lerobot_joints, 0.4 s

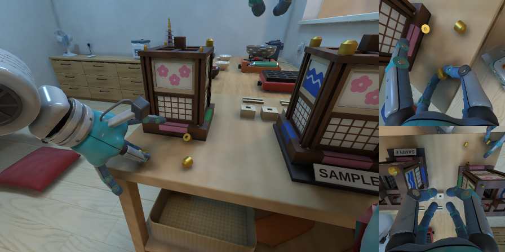R joints 87 103 -64 131 115 -93 62, 308 -366 261, 0 0 -100, 98 -20 0, 27, tips 0 -20 123, 20 0 123, 0 20 123, -20 0 123. L joints 77 15 -85 87 -114 37 -78, 403 -157 20, 10 -65 -76, -99 -15 0, 11, tips 0 12 123, 76 0 122, 0 -12 122, -78 0 121. Torso joints 394. Base. Head -41 30. Camera 146 -59 231, 66 -57 -50, -65 -76 0
{"right_j1.pos": 87.3, "right_j2.pos": 102.9, "right_j3.pos": -63.7, "right_j4.pos": 131.5, "right_j5.pos": 115.4, "right_j6.pos": -93.0, "right_j7.pos": 61.6, "right_grip.pos": 22, "right_thumb_x.pos": 0.0, "right_thumb_y.pos": -20.5, "right_thumb_z.pos": 123.2, "right_index_x.pos": 20.3, "right_index_y.pos": 0.0, "right_index_z.pos": 123.3, "right_middle_x.pos": 0.0, "right_middle_y.pos": 20.2, "right_middle_z.pos": 123.5, "right_ring_x.pos": -20.4, "right_ring_y.pos": 0.0, "right_ring_z.pos": 123.1, "left_j1.pos": 76.6, "left_j2.pos": 15.0, "left_j3.pos": -85.3, "left_j4.pos": 87.3, "left_j5.pos": -113.8, "left_j6.pos": 37.0, "left_j7.pos": -77.9, "left_grip.pos": 9, "left_thumb_x.pos": 0.0, "left_thumb_y.pos": 12.3, "left_thumb_z.pos": 122.8, "left_index_x.pos": 76.2, "left_index_y.pos": 0.0, "left_index_z.pos": 121.8, "left_middle_x.pos": 0.0, "left_middle_y.pos": -12.2, "left_middle_z.pos": 122.4, "left_ring_x.pos": -78.5, "left_ring_y.pos": 0.0, "left_ring_z.pos": 121.0, "t1.pos": 394.2, "forward.pos": 0.0, "left.pos": 0.0, "turn_left.pos": 0.0, "pan.pos": -40.7, "tilt.pos": 29.9}

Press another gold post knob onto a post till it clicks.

{"right_j1.pos": 87.3, "right_j2.pos": 102.8, "right_j3.pos": -63.7, "right_j4.pos": 131.5, "right_j5.pos": 115.4, "right_j6.pos": -93.0, "right_j7.pos": 61.6, "right_grip.pos": 21, "right_thumb_x.pos": 0.0, "right_thumb_y.pos": -20.6, "right_thumb_z.pos": 123.2, "right_index_x.pos": 19.8, "right_index_y.pos": 0.0, "right_index_z.pos": 123.4, "right_middle_x.pos": 0.0, "right_middle_y.pos": 20.3, "right_middle_z.pos": 123.4, "right_ring_x.pos": -20.1, "right_ring_y.pos": 0.0, "right_ring_z.pos": 123.4, "left_j1.pos": 85.2, "left_j2.pos": 9.2, "left_j3.pos": -86.4, "left_j4.pos": 77.5, "left_j5.pos": -99.1, "left_j6.pos": 52.0, "left_j7.pos": -84.6, "left_grip.pos": 0, "left_thumb_x.pos": 0.0, "left_thumb_y.pos": -0.9, "left_thumb_z.pos": 115.3, "left_index_x.pos": 76.8, "left_index_y.pos": 0.0, "left_index_z.pos": 121.5, "left_middle_x.pos": 0.0, "left_middle_y.pos": 6.3, "left_middle_z.pos": 111.2, "left_ring_x.pos": -78.6, "left_ring_y.pos": 0.0, "left_ring_z.pos": 120.9, "t1.pos": 394.2, "forward.pos": 0.1, "left.pos": 0.0, "turn_left.pos": 0.0, "pan.pos": -40.7, "tilt.pos": 29.9}
